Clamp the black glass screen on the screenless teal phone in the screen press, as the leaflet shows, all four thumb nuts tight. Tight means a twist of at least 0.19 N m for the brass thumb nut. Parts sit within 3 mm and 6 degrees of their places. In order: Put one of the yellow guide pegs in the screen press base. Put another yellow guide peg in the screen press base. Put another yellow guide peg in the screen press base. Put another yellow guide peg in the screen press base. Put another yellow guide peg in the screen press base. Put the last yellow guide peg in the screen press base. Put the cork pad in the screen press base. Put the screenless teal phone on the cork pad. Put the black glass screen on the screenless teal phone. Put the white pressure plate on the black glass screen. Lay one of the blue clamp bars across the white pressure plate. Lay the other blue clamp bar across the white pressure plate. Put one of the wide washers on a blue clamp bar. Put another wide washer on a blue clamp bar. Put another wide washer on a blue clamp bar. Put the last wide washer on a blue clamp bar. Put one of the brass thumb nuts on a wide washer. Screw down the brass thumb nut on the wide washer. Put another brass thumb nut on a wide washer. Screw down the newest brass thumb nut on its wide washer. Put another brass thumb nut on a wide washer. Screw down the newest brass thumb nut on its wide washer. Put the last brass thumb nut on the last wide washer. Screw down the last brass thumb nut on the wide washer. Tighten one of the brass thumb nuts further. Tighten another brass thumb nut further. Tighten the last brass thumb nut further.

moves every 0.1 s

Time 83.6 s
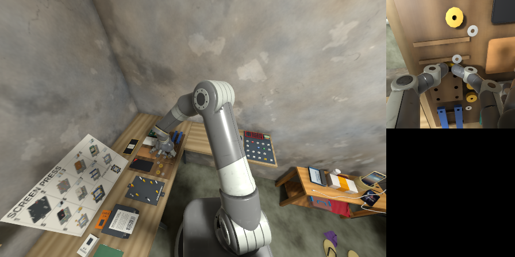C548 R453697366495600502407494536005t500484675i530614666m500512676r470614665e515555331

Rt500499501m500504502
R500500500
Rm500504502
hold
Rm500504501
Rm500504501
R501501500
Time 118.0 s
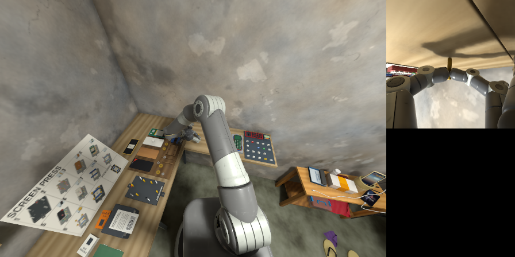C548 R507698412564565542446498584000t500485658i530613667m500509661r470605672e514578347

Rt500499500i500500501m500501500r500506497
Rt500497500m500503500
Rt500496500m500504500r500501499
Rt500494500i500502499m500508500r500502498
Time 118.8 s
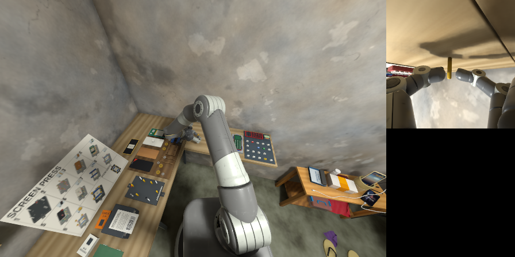C548 R508699412564564542446499584016t500479658i530618663m500518661r470615665e514578347

Ri500509491r500505496
Ri500506494r500507494
hold
Ri500501499
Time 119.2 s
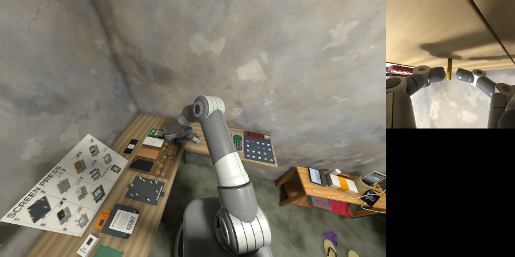C548 R508699412565564541446501584017t500479658i530628653m500519660r470623659e514578347

Ri500497503r500502498
R500497500
R500489500i500498502
R502483501498500504500i500498502r500502498
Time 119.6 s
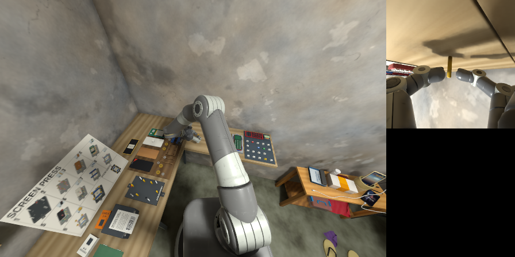C548 R508697412565564541446501584017t500479658i530626656m500519660r470623659e514577346

R507486503491501515500e530472492
R512492505484501525500e543468490
R509496505482500529500e550476492
R502498503483500529500
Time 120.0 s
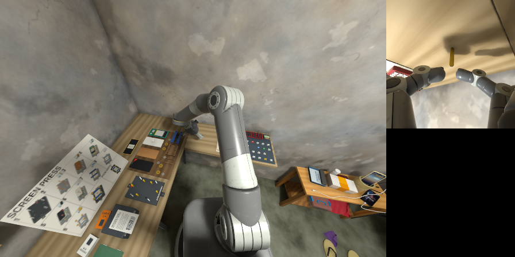C548 R510694413542587525446502584017t500479658i530625657m500519660r470623659e530566343

R499499502484501529500
R499501501485501527500
R499503500487500523500
R498503500491500516500
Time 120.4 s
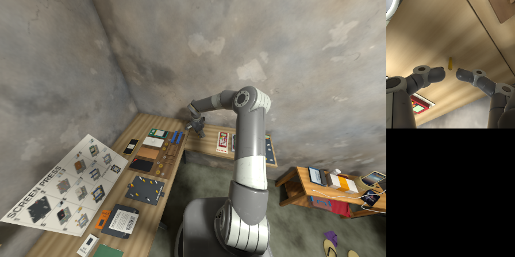C548 R509694412506600503446501584017t500479658i530625657m500519660r470623659e553570344

R498502500
hold
hold
hold
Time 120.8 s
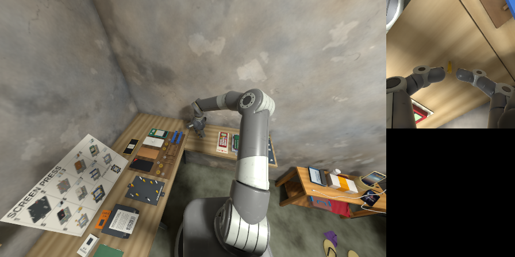C548 R508695412500600500446500584017t500479658i530625657m500519660r470623659e557572345

Rt500497504m500503503
Rt500481515m500520514
Rt500455521m500546520
Rt500438515m500562514
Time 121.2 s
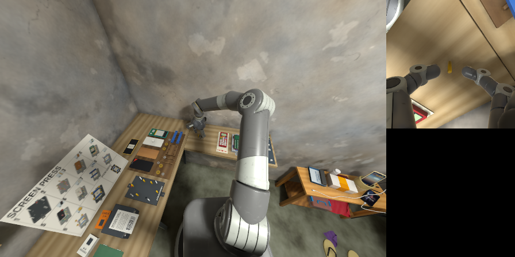C548 R508695412500600500446500584053t500463672i530625657m500539675r470623659e557572345

Rt500449505m500546504
Rm500528497
Rt500484496m500512497
hold
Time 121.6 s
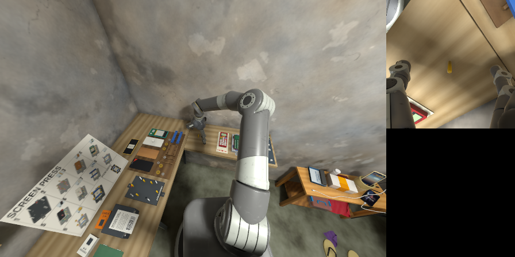C548 R508695412500600500446500584152t500412677i530625657m500588679r470623659e557572345

Rm500501499r500502498
Rt500507499m500490500
R500499500500499500500t500511500m500488500
R500499500500498501500t500510499m500488500
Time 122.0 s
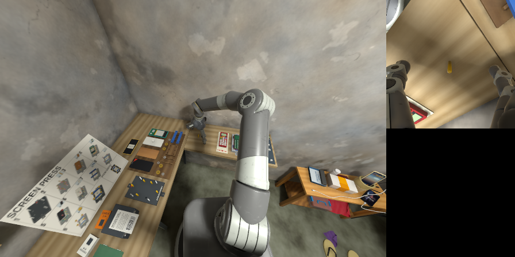C548 R508695412500600500445500584142t500415677i530625657m500581679r470622660e557572345

R501498500500497501500t500509499m500489499
R501498500500497500500t500508500m500489500
R500498500501496500500t500507500m500489500
R499498500501495500500t500507500m500488500
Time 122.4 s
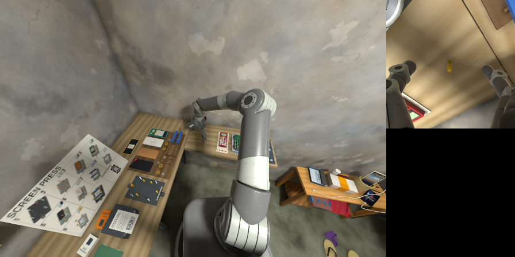C548 R509694412499600501441499581119t500425676i530625657m500567678r470622660e558572344

R500497500501494500500t500507499m500488500
R500497500500494501500t500508499m500488500
R500497499500493501500t500508499m500488500
R500496500501492501500t500509500m500488500
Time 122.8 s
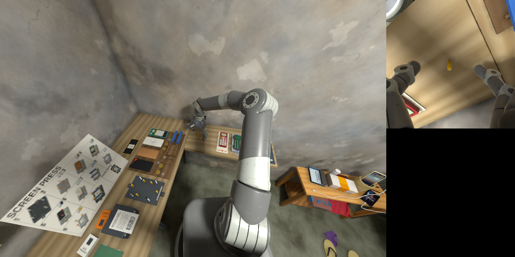C548 R508693412498600501433498575096t500433676i530625657m500553678r470622660e559571344

R500496500501492501500t500509500m500488500
R501496500501491501500t500510500m500488500e507501499
R501496500501491501500t500510500m500488500e508501498
R500495499501491501500t500510500m500488500
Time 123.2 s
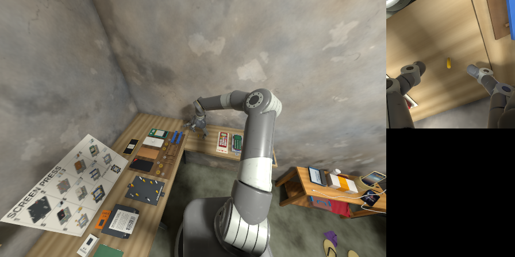C548 R508691412497600503424496565072t500444676i530625657m500539678r470622660e562571343

R500495499501490501500t500511500m500488500
R500495500500490501500t500512500m500488500
R501496500500491501500t500512500m500488500
R500497500501491501500t500512500m500495500
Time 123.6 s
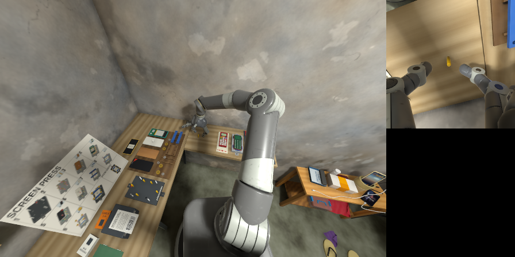C548 R509689412495600503415494552045t500456676i530625657m500525678r470622660e564570342

R500496500501491501500t500512500m500495500
R500496500500492501500t500512500m500496500
R500497500500493501500t500512500
R500498500500494501500t500512500m500498500
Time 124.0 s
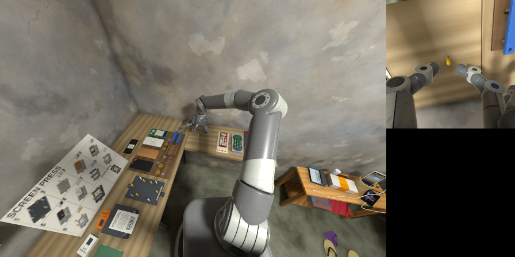C548 R509687412493600503409492541027t500469676i530625657m500519678r470622660e565570341

R501497500500494501500t500503499m500495498
R501497500501494500500t500509497i500495504m500484494r500499500
R500498500501494500500t500502499i500500501m500498499r500503497
R499499500500495501500t500509498i500497503m500491497r500501499
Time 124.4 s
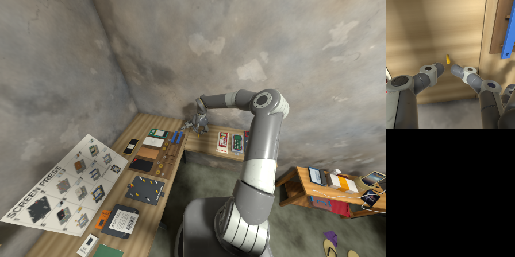C548 R509686412492600503406491533010t500477675i530623659m500510675r470620661e567570341

R500499500500496501500t500500501i500503498m500509503r500506495
R501499500500497500500t500501500i500501500m500501500r500504496
R500499500500497500500t500499502i500502498m500509503r500505496
R500500500500497500500i500501499r500504496
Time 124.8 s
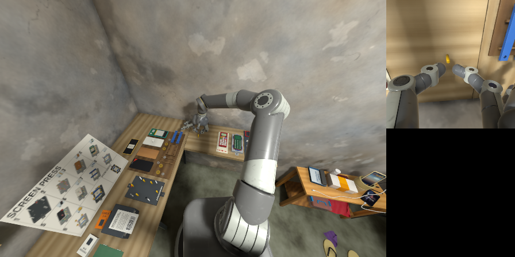C548 R509686412491600503404491526011t500479675i530624658m500514676r470621660e567570341

hold
R500501500
hold
hold
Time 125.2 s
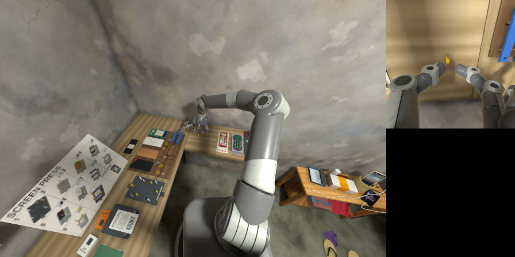C548 R509686412491600502404491525016t500479676i530625657m500518678r470622660e567571341

hold
R501509499
R501518499500499501500
R501519500e504513506
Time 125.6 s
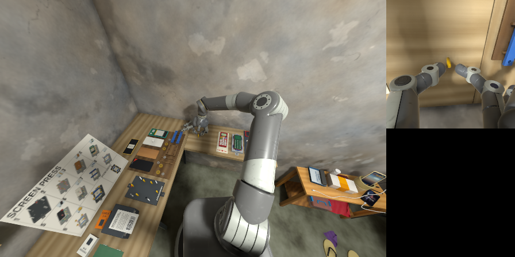C548 R509690412490600502404490525016t500479676i530625657m500518678r470622660e568573342

R501515501500500500500t500505500m500496500r500503497e503510505
R500508500m500495500
R499503500t500505500m500495500
Rt500505500m500495500
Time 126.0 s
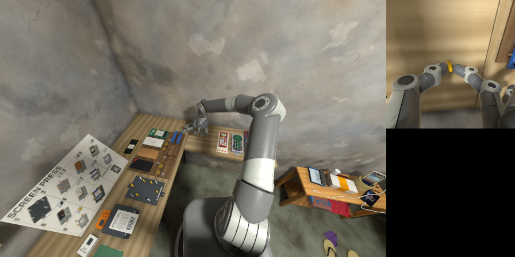C548 R509695412490600502404490525007t500484676i530625657m500514678r470621660e568576344

R500501500t500505500m500495500
Rt500501500m500499500
Rt500502499i500497503m500495498r500502498
Ri500494505m500495497r500499500
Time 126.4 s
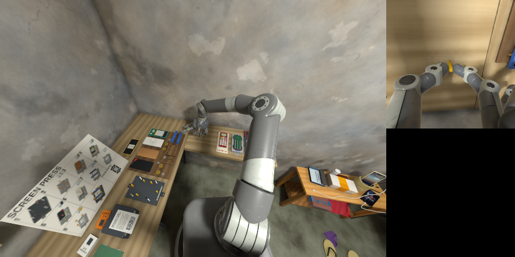C548 R509695412490600502404490525005t500485676i530624658m500513678r470620661e568576344

Rt500504498i500494505m500493497r500498501
R500499500i500495504m500494498r500499501
R500495500i500494504r500501499
R500488500i500494504
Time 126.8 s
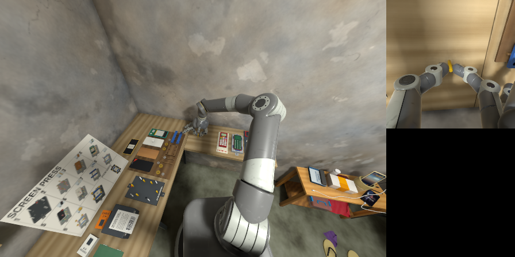C548 R509694412490600502404490525004t500485676i530617663m500513678r470616665e568576343

R500476499i500494504
R499464499i500496503r500498501
R492458495500502500500t500504499r500496503
R483458489500505500500e494476486
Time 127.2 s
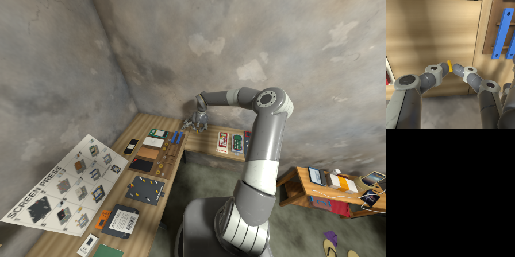C548 R507680411490599503404490526004t500485676i530611667m500513678r470615665e567567339

R469464481499508500500r500496503e487477488
R457472475499510500500e479478490
R451479472500511500500e475480492
R449483469500511500500e474482493
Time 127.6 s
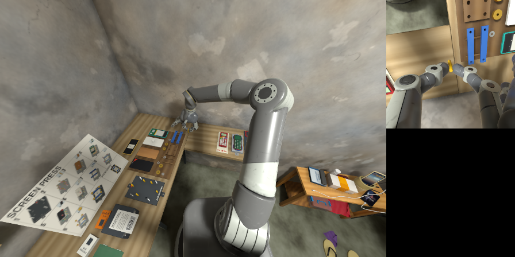C548 R488665399491599504410490542004t500486676i530611668m500513678r470611668e560557333

R451487466499512500500e474484493
R453491463499512500500e473485492
R455494459500512500500e474485490
R458495456500513500500
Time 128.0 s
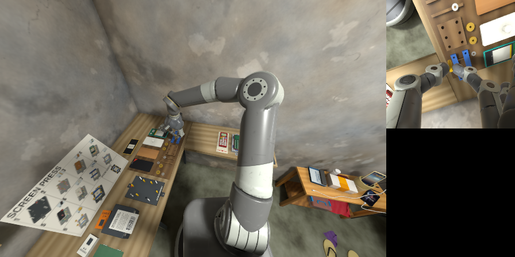C548 R467662381492600506419490558004t500486676i530611668m500513678r470611668e547549329

R462497453499513501500
R465499451499513501500
R469501448500513500500
R473502446500513500500e479487483
